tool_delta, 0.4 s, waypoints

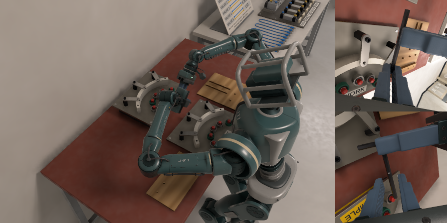R 21 1059 1080, -42 71 -57, -43 -71 -57, 24. L 60 1062 1037, 43 71 56, 42 -71 57, 5. Base. Camera 1239, -2 74 68, 100 3 0

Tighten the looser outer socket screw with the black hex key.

R500472435500500500500 L499498499501501498495 B500500500
